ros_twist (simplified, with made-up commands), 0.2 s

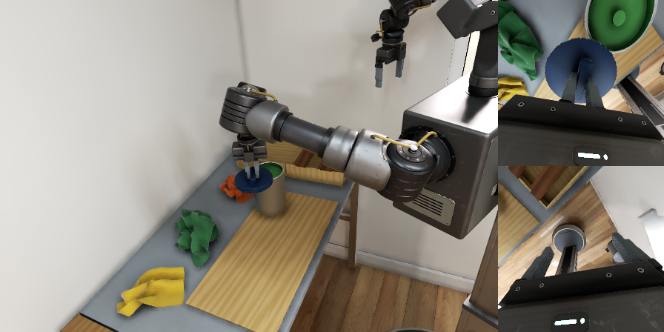R 484 -309 425, 0 0 -100, 0 -100 0, 110. L 603 261 243, -1 0 -100, -66 -75 0, 17. Base. Camera -265 858 961, 70 -47 -54, -62 -78 -12

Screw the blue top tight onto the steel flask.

right_twist: {linear: {x: 0.000, y: 0.000, z: 0.000}, angular: {x: 0.00, y: 0.00, z: 0.00}}
right_gripper: {position: 0.110}
left_twist: {linear: {x: 0.129, y: -0.186, z: 0.034}, angular: {x: 0.00, y: -0.05, z: 0.28}}
left_gripper: {position: 0.000}
cmd_vel: {linear: {x: 0.000, y: 0.000}, angular: {z: 0.00}}
